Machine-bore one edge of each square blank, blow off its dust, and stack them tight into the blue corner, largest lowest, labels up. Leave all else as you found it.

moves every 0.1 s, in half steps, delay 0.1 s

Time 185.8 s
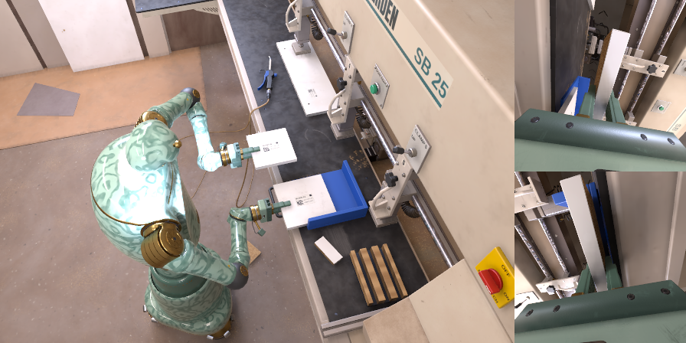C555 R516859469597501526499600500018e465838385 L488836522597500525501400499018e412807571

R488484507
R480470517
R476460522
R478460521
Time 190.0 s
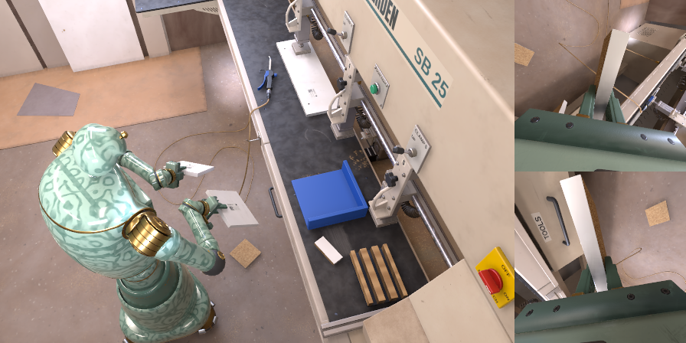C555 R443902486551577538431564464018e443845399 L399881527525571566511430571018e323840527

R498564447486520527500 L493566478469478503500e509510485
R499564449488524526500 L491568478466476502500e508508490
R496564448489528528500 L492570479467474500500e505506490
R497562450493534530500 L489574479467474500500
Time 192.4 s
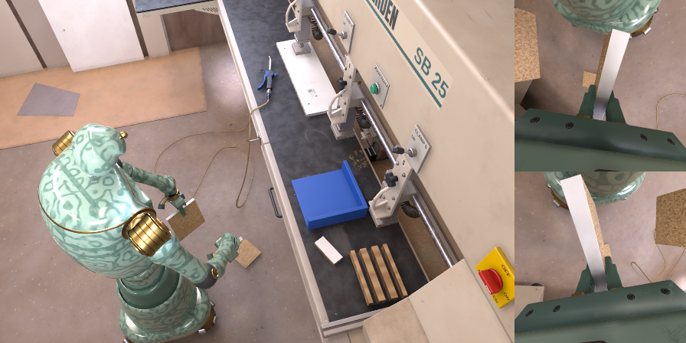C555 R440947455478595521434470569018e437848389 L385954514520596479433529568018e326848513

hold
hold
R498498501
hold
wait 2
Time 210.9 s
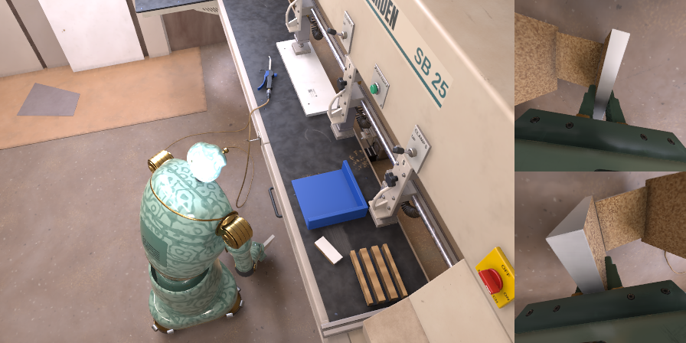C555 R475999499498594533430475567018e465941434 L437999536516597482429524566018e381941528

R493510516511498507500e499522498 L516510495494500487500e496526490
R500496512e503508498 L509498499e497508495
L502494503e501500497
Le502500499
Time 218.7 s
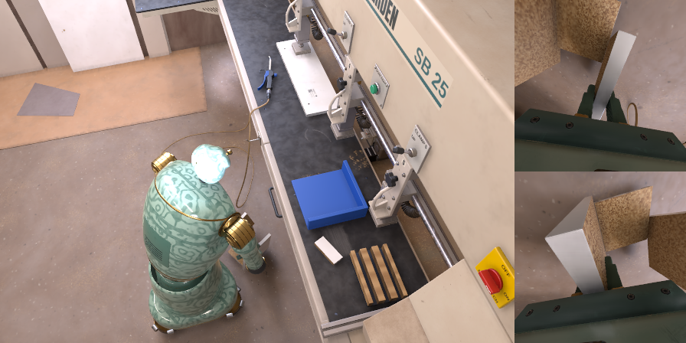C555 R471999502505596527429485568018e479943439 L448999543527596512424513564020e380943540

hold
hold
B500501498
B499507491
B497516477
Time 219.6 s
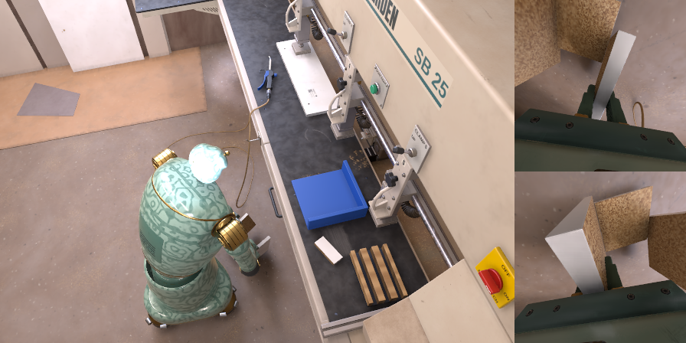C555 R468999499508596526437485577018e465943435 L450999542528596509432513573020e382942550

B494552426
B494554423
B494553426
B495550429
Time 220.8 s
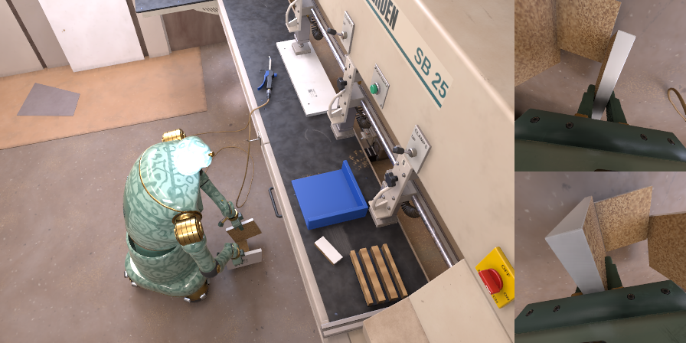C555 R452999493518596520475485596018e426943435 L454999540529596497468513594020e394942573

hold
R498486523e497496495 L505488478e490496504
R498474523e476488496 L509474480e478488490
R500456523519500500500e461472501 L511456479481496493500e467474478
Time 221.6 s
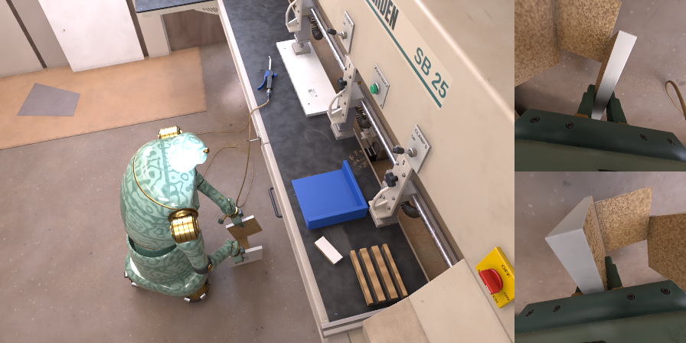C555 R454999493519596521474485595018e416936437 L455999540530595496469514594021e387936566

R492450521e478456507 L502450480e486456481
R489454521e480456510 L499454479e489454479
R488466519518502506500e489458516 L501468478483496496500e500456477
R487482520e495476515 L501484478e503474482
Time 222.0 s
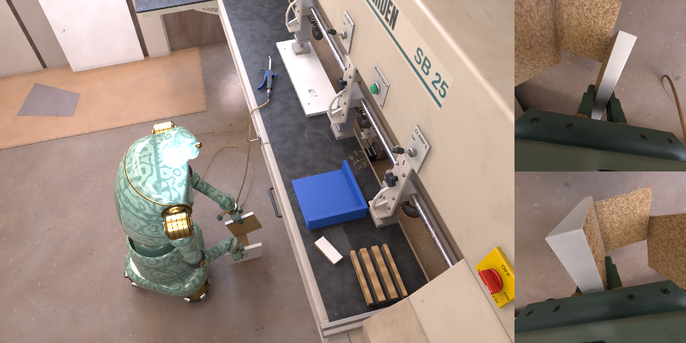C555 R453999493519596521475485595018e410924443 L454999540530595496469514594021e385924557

Re499494503 L502492480482494497500e500494496
Le493504507
hold
hold
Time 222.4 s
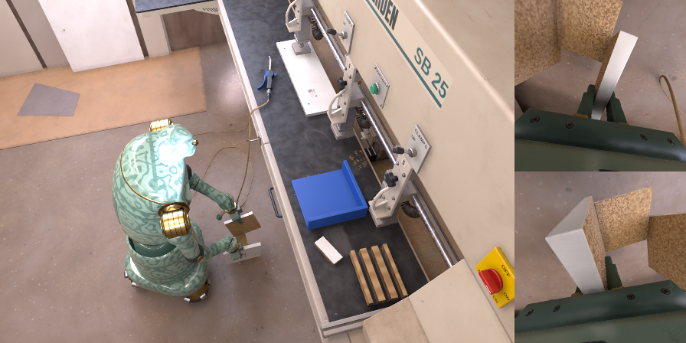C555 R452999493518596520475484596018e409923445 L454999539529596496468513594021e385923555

R500480519517500501500 L510482478
R502468518 L512468474
R502452518 L510452475
R498440520 L506442480
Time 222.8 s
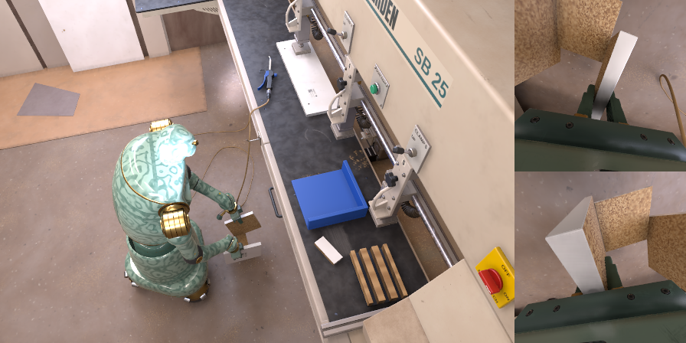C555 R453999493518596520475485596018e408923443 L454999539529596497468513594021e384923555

R498432523 L504436481
R497430521 L504432481
R497430521 L506432480
R497430521 L504432481
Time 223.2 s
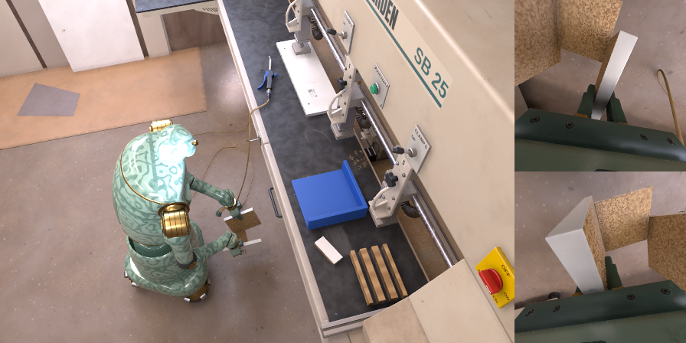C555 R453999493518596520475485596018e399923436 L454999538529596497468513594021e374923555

R497430521 L504432481
R497430521 L504432481
R497432521 L504432481
R497430521 L506432482
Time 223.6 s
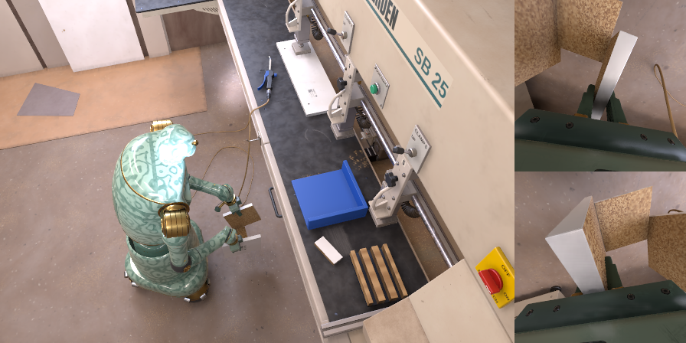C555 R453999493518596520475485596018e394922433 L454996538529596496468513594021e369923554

R496430519 L504432481e482500504
R497430518 L504432481
R496434519 L503434482
R496434519 L504436483
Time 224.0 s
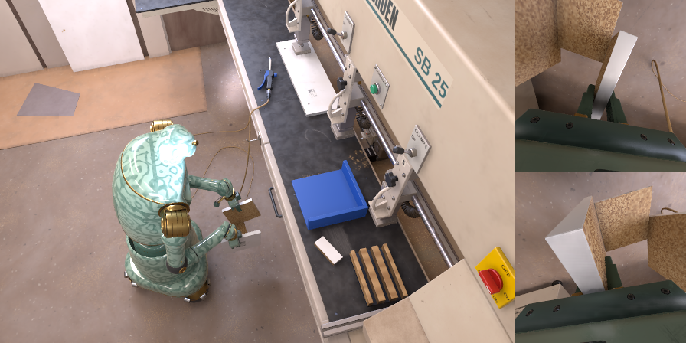C555 R453990492518596520475485596018e391922433 L454985538529596496468513594021e367923553

R496442519 L503444482
R496454519 L504456481
R496472519e502498485 L503472482
R496484519 L504486483
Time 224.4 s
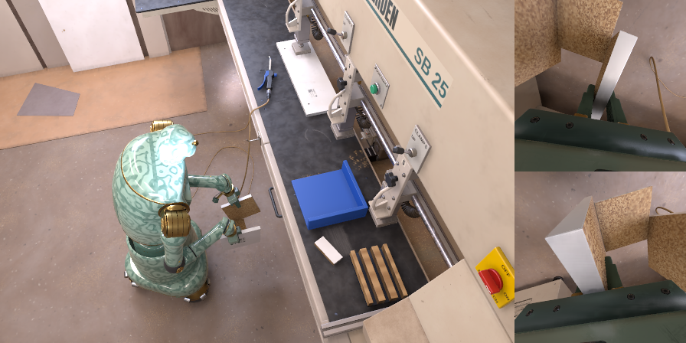C555 R453979492518596520475485596018e389921433 L454974538529596496469513594021e365922550

hold
hold
R496484519 L500486486478496495500
R496478519521500503500 L501480490
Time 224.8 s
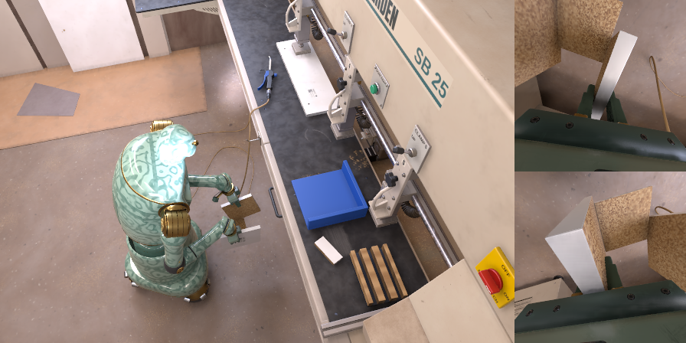C555 R453979492519596520475485596018e389921433 L454974538529596496469513594021e365922551

R496472519524500504500 L500474496477496493500
R496470519525500503500 L499472498474496493500
R496468519525500503500 L497470502474498493500
R494468518525502503500 L497470502475498494500
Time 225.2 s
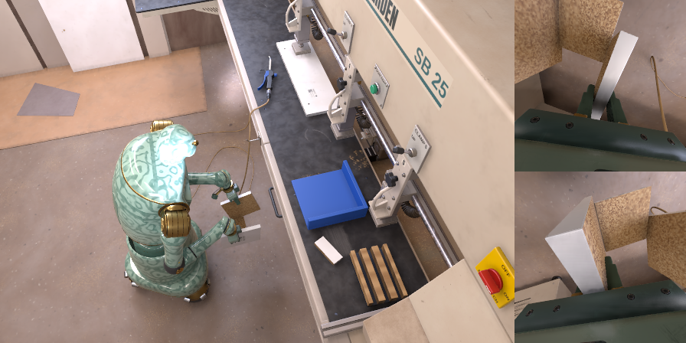C555 R453975493518595524475481595018e389921431 L453970541531595492469518593022e363922552

R494470518524502504500 L497472499475496494500
R494472518524500504500 L499472498477496493500
R496474519 L500476496477496493500
R494478518521500503500 L500480493
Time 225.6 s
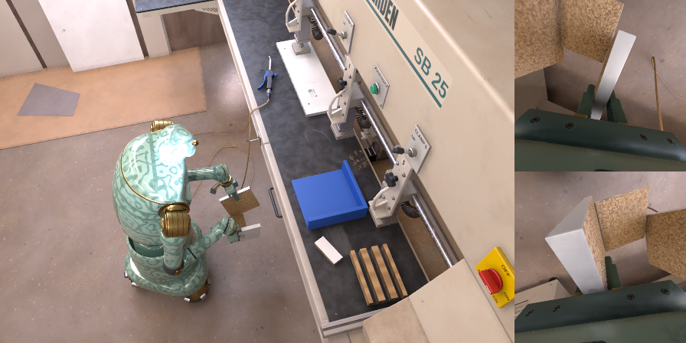C555 R453971493516594528475476594018e388921430 L452966544532594488469522593022e362922554

R494482518 L501486490
L501490487481498496500
hold
hold
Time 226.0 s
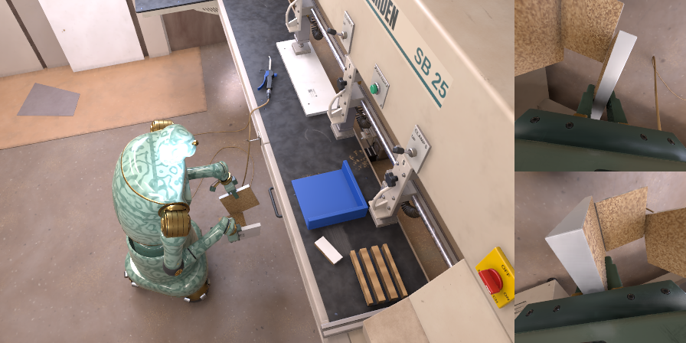C555 R453969493516594530475474593018e388921430 L452965545533593486469524592022e361922555

hold
R496486517 L504486483
R496478517e496488493 L504478483e495488503
R496468517517502501500e494476494 L504470483482496494500e495478503
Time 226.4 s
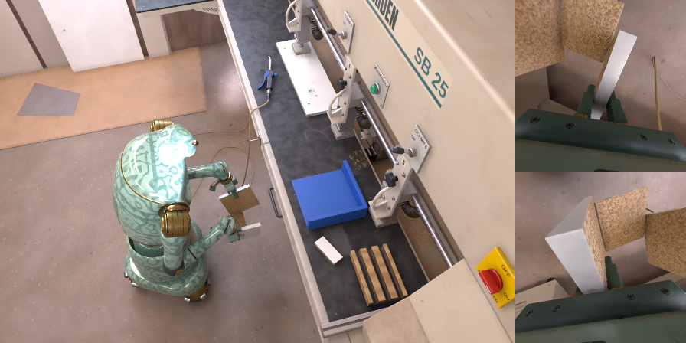C555 R453969493516594530475474593018e388921430 L452964545532594486469524592022e361922555

R494460518e493468493 L502462485e494468501
R494452518517500501500e496464493 L501454483e494464499
R496446517e494460494 L504448483482498494500e496460498
R496438517e494458494 L504440483e497458495
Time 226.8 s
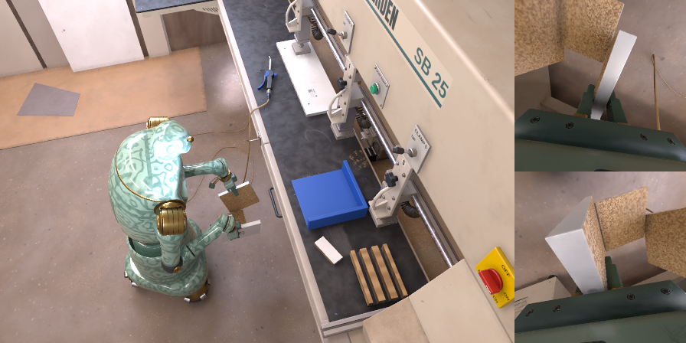C555 R453961493516594530475474593018e388915431 L452956545533593486469524592022e361916555

R494438518e494458494 L502440485e497458495
R494442518517500501500e494458494 L502444485e496458498
R496448517e496458493 L502450485e496458500
R493448516e496458493 L502450485e497458499
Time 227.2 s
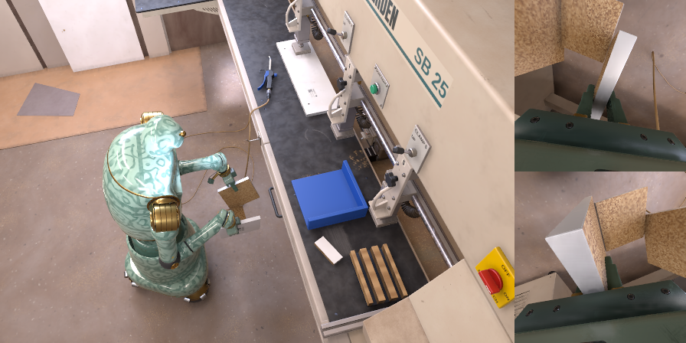C555 R454950493517594530475474593018e387905432 L452944545534593486470525592022e361905554

R494450518e496458493 L501454483e494458499
R494450518e496458493 L501452483e496458498
R496452517e497458492 L501454483e497458499
R495448515e496458493 L504450483e497458499
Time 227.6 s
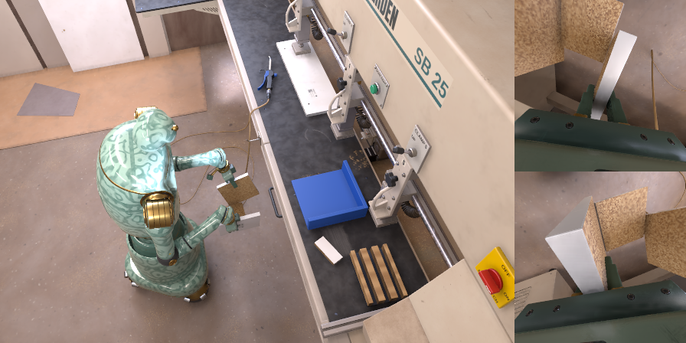C555 R454941493517594530475474593018e387896432 L452936545534593486470524592022e361897553

R495448515e496458493 L504450483e497458499
R493450516e496458493 L501452483e496458498
R494452518e496458493 L501454483e494458499
R494448518e496458493 L502450485e496456498
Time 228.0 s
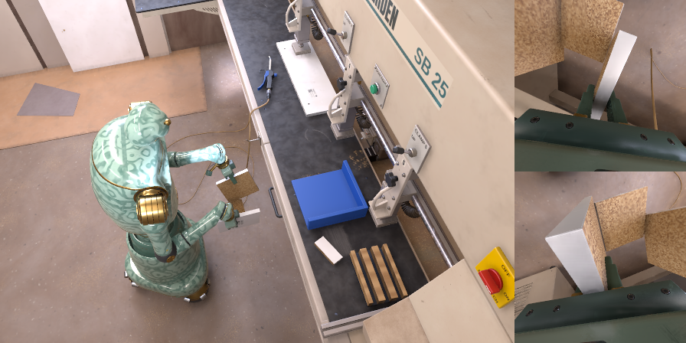C555 R454933493517594531475474593018e386890432 L452928545534593486470525592022e361890553

R493448516e496456493 L502450485e497456499
R495450515e496456493 L504452483e497456499
R495450515e496456493 L501452483e497456499
R496450517e496456493 L501452483e496456498
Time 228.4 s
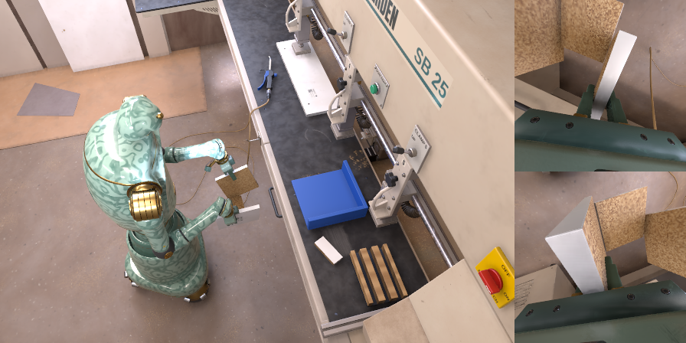C555 R453923493517594531475474593018e386879433 L452918545534593486470525592022e361879553

R494448518e496456493 L501450483e496456498
R493448516e496456493 L502450485e499456498
R493448516e496456493 L502450485e499456498
R493450516e496456493 L502452485e497456499
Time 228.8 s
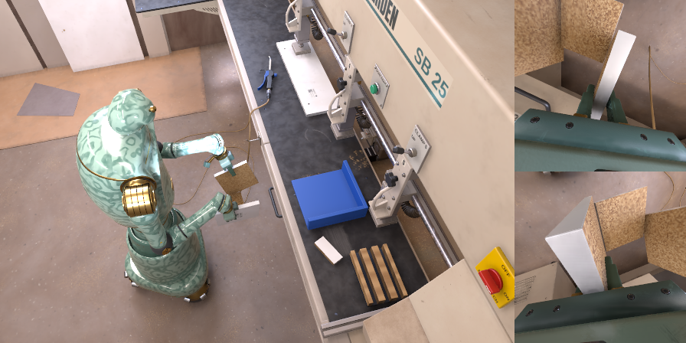C555 R453914493517594531475474593018e386869433 L452909545534593486470525592022e361869553

R493450516e497456495 L502452485e497456499
R493450516e497456495 L502450485e499456498
R493452516517500504500e499456494 L502452485e499456498
R496450517e499456494 L504452483e499456498
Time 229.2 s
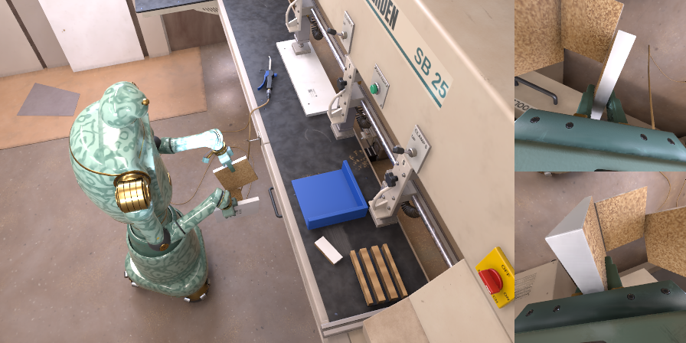C555 R453907493517594531475474593018e386863433 L452902545534593486470525592022e361862552

R494450518e497456495 L502452485e499456498
R493450516e496456493 L502450485482496497500e499456498
R493454516e496456493 L502454485e497456499
R495460515e496456493 L504462483e496456500
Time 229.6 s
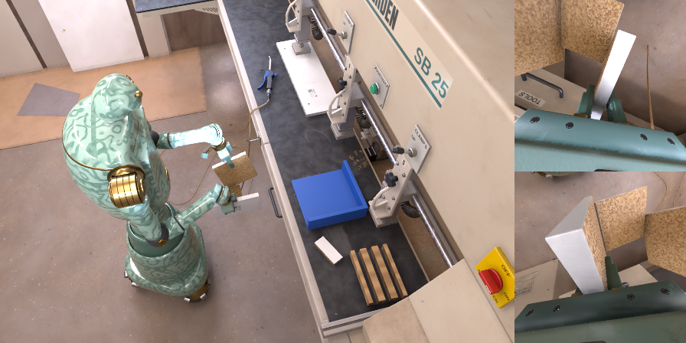C555 R453897493516594531475474593018e386851433 L452892545533593486469525592022e361851552

R493470516e496466493 L504472483e496466500
R493480516e497482492 L502482485e496482500
R493488516e499496494
Re499500494
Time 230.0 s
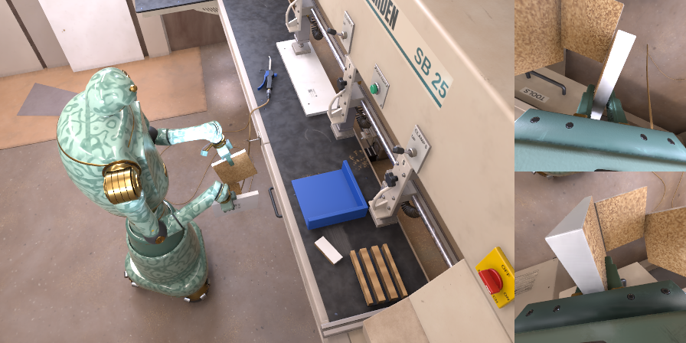C555 R453895493516594531475474593018e386846433 L452890545533593486469525592022e361846552

hold
hold
L501488483
R496484517 L504484483
R496476517e497486495 L504476483e498486497
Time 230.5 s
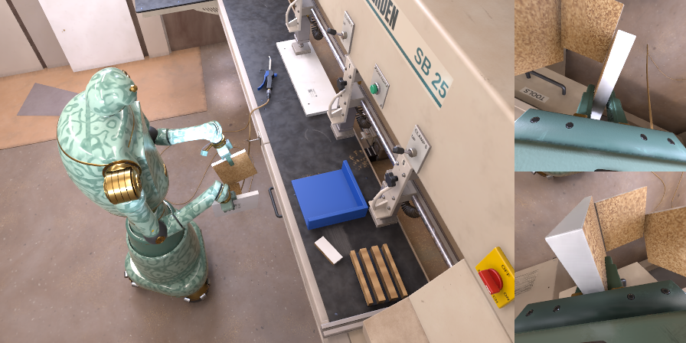C555 R453894493516594531475474593018e386846433 L452889545533593486469525592022e361846552

R496466517e497474495 L504466483e498474497
R493456516e496464493 L502458485e496464498
R493450516e496460493 L502454485e497460499
R494444518e496456493 L504446483e497456499
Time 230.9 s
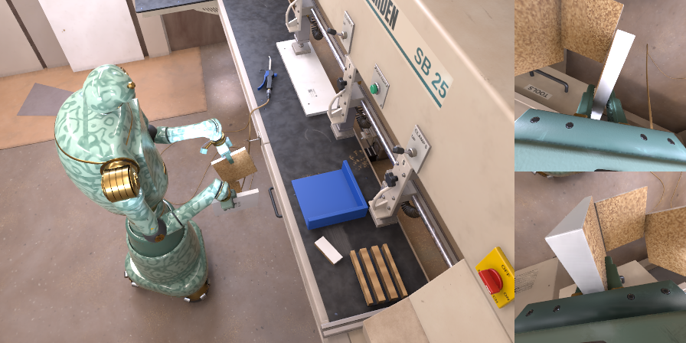C555 R453888493516594531475474593018e386840433 L452884545533593486469525592022e361839552

R494438518e497456495 L504440483e498456497
R494440518e497456495 L504440483e497456495
R496442517e497456495 L502444485e496456498
R495446515e496456493 L502448485e494456499
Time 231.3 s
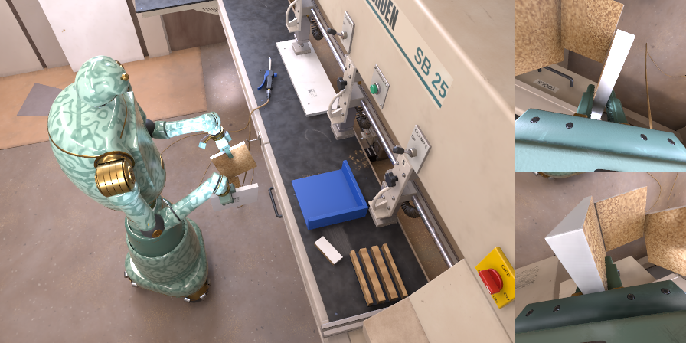C555 R453878493516594530476474593018e386830433 L452873545533593486469525592022e361830551

R493448516e496456493 L502450485e496456498
R493448516e496456493 L504448483e496456498
R494450518e497456495 L504450483e497456499
R494448518e499456494 L504450483e497456499
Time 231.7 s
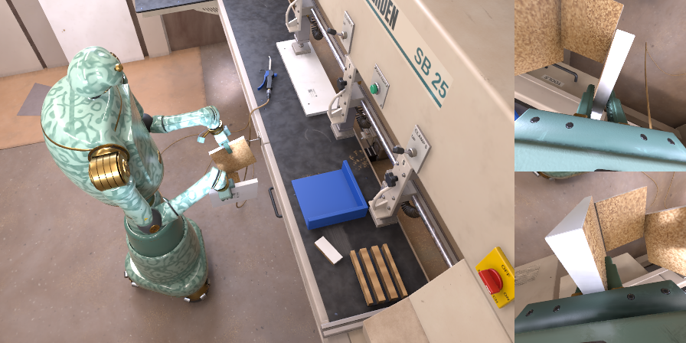C555 R453870493516594531476474593018e386823433 L452865545533593486469525592022e361823551

R494446518e499456494 L502448485e496456498
R495446515e496456493 L502448485e496456498
R495448515e496456493 L504448483e496456498
R493448516e496456493 L504450483e497456499
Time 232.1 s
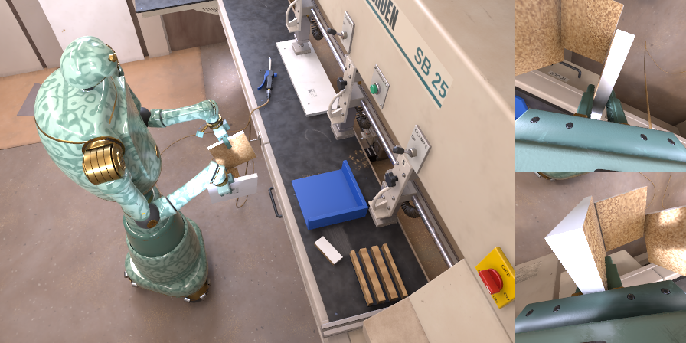C555 R453861493516594531475474593018e386814433 L452856545533593486469525592022e361813551

R494446518e497456495 L504448483e497456499
R494448518e497456495 L502450485e494458499
R494448518e497456495 L502448485e496458498
R493450516e497456492 L502452485e496456498
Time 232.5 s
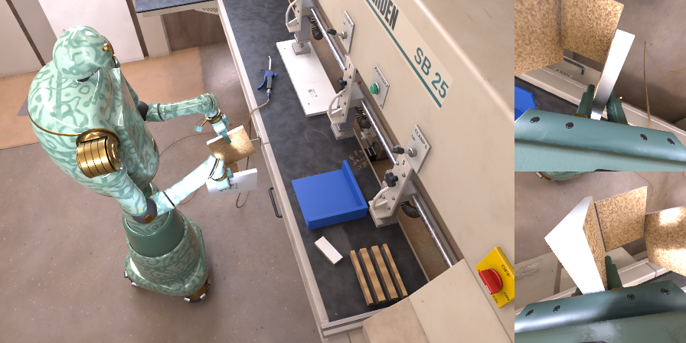C555 R453851493516594530476474593018e386802433 L452846545533593486469525592022e361802551

R493450516e497456492 L502452485e496456498
R495448515e497456495 L501450483e496458498
R495448515e497456495 L503448482e497456499
R493448516e497456495 L504448483e497456499
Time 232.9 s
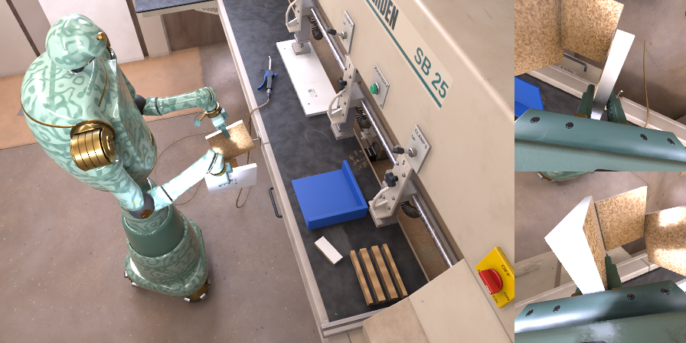C555 R453841493516594531475474593018e386793433 L452837545533593486469525592022e361792551

R493446516e497456495 L502448485e499456498
R493444516e499456494 L502446485e498456497
R494446518e499456494 L502448485e498458497
R494450518e499456494 L504450483e499458498
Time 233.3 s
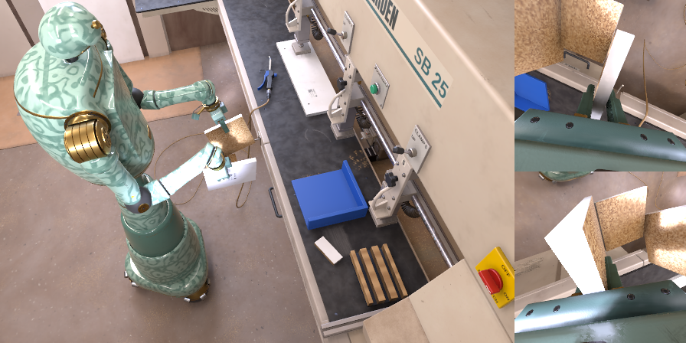C555 R453833493516594531476474593018e386786433 L452828545533593486469525592022e361785551

R495452515e499458494 L504452483e497458499
R495454515e499458494 L502456485e497458499
R493460516e499458494 L502462485e496458500
R493468516e499470494 L502472485e497470499
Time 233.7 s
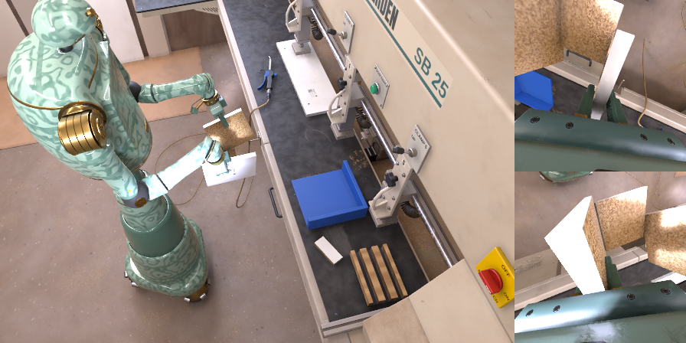C555 R453824493516594531475474593018e386775433 L452819545533593486469525592022e361774550

R493478516e497484495 L502480485483498496500e499484498
Re497496495
L504490483
hold
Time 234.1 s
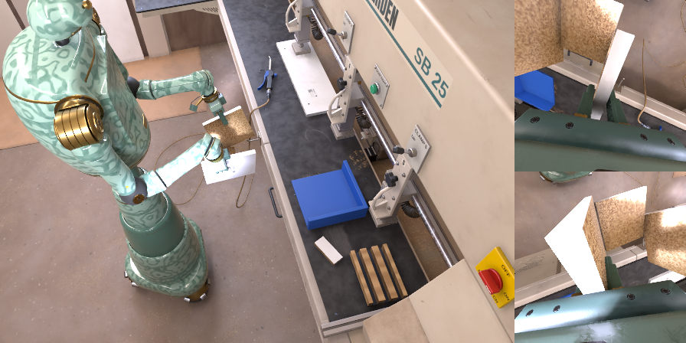C555 R453822493516594531475474593018e386772433 L452817545533593486469525592022e361772550

hold
L502490485
B501500500
B504499500
B508498500
B513496500
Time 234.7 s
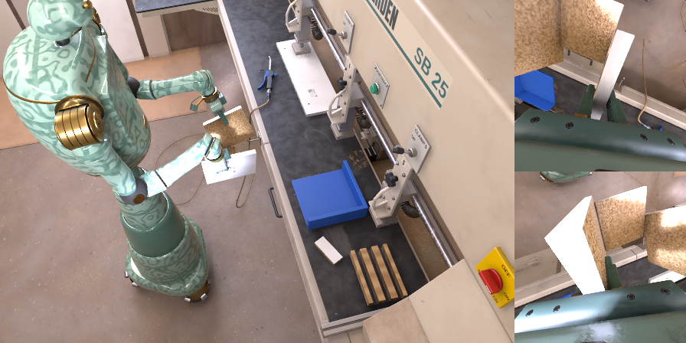C555 R454822493516594531475474593018e388773433 L453817545533593486469525592022e362772550

B518494500
B523493500
B526493500
B529492500
